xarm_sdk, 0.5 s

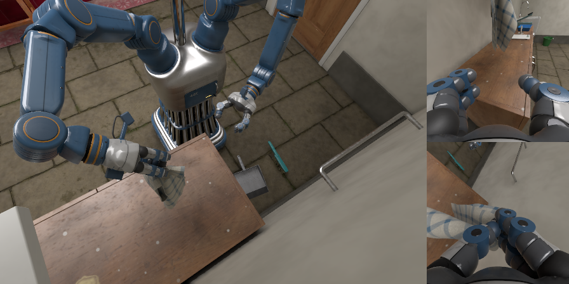R 559 -343 1192, 42 70 -57, 59 27 76, 0, tips 0 -2 114, 17 5 118, -20 7 119. L 463 -55 989, 36 -91 -22, -93 -37 -1, 60, tips 0 42 116, 15 -40 117, -15 -40 117. Camera 742 -346 1675, -31 26 -91, 52 85 7
right.set_servo_cartesian([558.5, -343.1, 1191.5, 126.9, -17.2, 136.3])
right.set_gripper_position(0)
right.move_thumb(0.0, -1.7, 114.2)
right.move_index(17.0, 4.9, 118.1)
right.move_middle(-20.1, 7.2, 119.1)
left.set_servo_cartesian([463.5, -54.9, 989.3, -176.4, -77.2, -72.0])
left.set_gripper_position(445)
left.move_thumb(0.0, 42.3, 116.1)
left.move_index(15.2, -40.3, 117.5)
left.move_middle(-15.2, -40.3, 117.5)

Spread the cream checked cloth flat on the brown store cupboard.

right.set_servo_cartesian([558.4, -343.2, 1191.7, 126.9, -17.2, 136.3])
right.move_thumb(0.0, 5.4, 109.0)
right.move_index(14.9, -1.3, 114.6)
right.move_middle(-15.2, -1.6, 114.5)
left.set_servo_cartesian([503.3, -159.9, 985.2, -178.9, -72.1, -69.3])
left.set_gripper_position(250)
left.move_thumb(0.0, 29.6, 116.0)
left.move_index(15.2, -28.0, 117.4)
left.move_middle(-15.2, -28.0, 117.4)
